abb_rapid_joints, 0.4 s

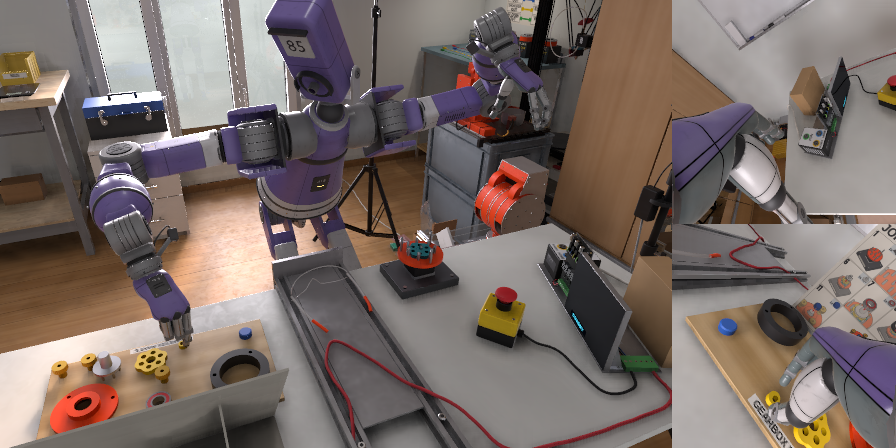R joints 142 99 -112 102 98 -50 -20, 453 -470 39, 1 0 -100, 95 32 1, 13, tips 15 27 125, 15 67 126, 7 43 74, -10 40 66. L joints 156 82 -65 119 90 -115 51, 380 372 335, 0 0 -100, -94 -34 0, 96, tips 15 12 123, 21 -106 124, 4 -106 125, -13 -107 122. Torso joints 294. Base. Camera 1212 -469 688, -79 35 -50, 41 91 -1
T_ROB_R: MoveAbsJ [142.1,99.4,-111.8,102.0,98.4,-50.1,-20.5], vmax, fine, tool0;
T_ROB_R: g_MoveTo 13.3;
T_ROB_R: Set_thumb [15.0,26.9,124.9];
T_ROB_R: Set_index [15.3,66.9,125.7];
T_ROB_R: Set_middle [6.7,43.5,73.7];
T_ROB_R: Set_ring [-10.1,40.3,65.7];
T_ROB_L: MoveAbsJ [155.9,81.9,-65.4,118.9,89.6,-115.2,50.8], vmax, fine, tool0;
T_ROB_L: g_MoveTo 96.0;
T_ROB_L: Set_thumb [15.1,12.0,123.1];
T_ROB_L: Set_index [21.1,-105.7,124.2];
T_ROB_L: Set_middle [4.0,-106.2,125.3];
T_ROB_L: Set_ring [-12.5,-106.9,121.6];
Set_torso [293.5];
Set_base [0.0,0.0,0.0];

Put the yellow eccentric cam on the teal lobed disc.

T_ROB_R: MoveAbsJ [141.3,98.1,-112.8,100.4,100.4,-49.2,-23.8], vmax, fine, tool0;
T_ROB_R: Set_thumb [15.1,26.8,124.9];
T_ROB_R: Set_index [15.2,67.2,125.6];
T_ROB_R: Set_middle [6.7,43.5,73.8];
T_ROB_R: Set_ring [-10.1,40.3,65.8];
Set_base [-0.1,0.2,0.0];
